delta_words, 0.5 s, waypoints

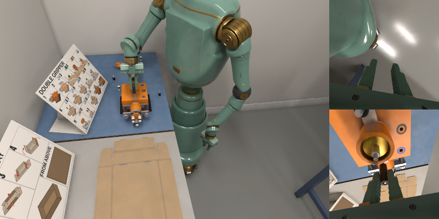R -136 677 821, 5 92 -38, 99 0 14, 15. L 322 1155 790, 0 100 0, 61 0 -80, 30. Base. Camera 1638, 2 71 70, 100 -3 0

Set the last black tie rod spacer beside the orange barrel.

R left 1 down 13 away 1 tipaway 0 close 15 L right 0
